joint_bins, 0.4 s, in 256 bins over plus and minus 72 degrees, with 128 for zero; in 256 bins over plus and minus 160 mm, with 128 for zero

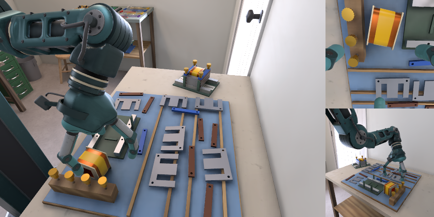R joints 1 20 76 -38 -110 -75, 466 -71 126, 0 1 -100, 43 90 1, 107, tips 0 -62 152, 54 31 153, -54 31 153. Torso joints 837. Base. Camera 665 -288 455, -21 74 -64, 97 25 -3

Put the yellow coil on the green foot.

126 101 164 129 158 78 185 128 128 128 128 128 128 128 128 128 128 128 128 128
